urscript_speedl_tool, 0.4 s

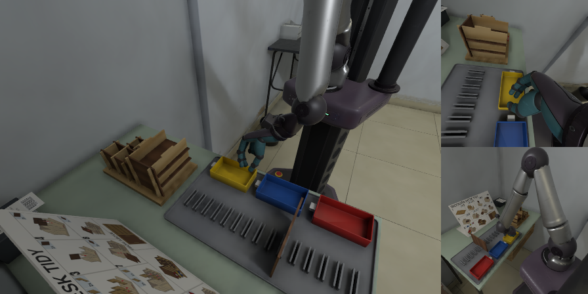R 59 468 450, -25 91 -32, -63 10 77, 14, tips 15 32 125, 23 62 125, 6 61 125, -10 40 66, -21 39 59. Base. Camera 558, -3 66 75, 100 5 0

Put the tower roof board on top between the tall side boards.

speedl(in_tool([-0.048, -0.152, 0.001, -0.16, 0.61, -0.17]), a=5)
rq_move(217)
set_thumb([0.000, 0.000, 0.000])
set_index([0.000, 0.000, 0.000])
set_middle([0.000, 0.000, 0.000])
set_ring([0.000, 0.000, 0.000])
set_little([0.000, 0.000, 0.000])
set_base([0.000, 0.000, 0.000])
